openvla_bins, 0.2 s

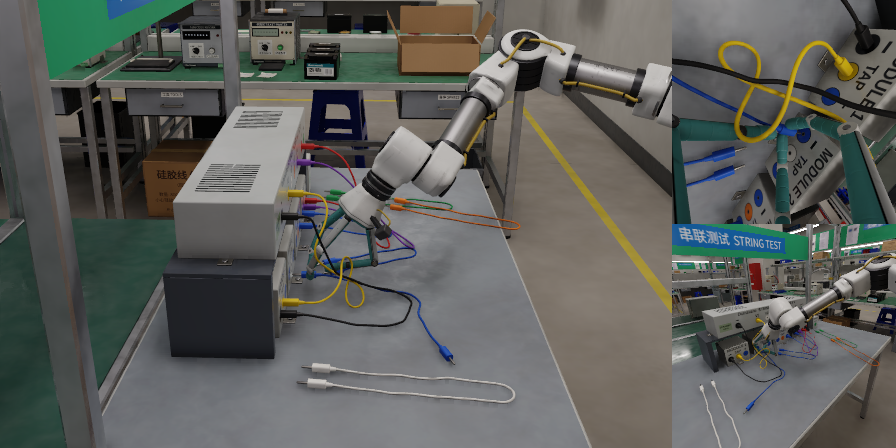R -45 95 1401, -56 76 33, -83 -52 -21, 12, tips 0 -16 168, 10 3 196, -10 3 196. Base. Camera 1460, 0 -92 -40

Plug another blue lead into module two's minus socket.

124 128 128 128 128 128 0 128 128 128 128 128 128 128 128 128 128 128 128
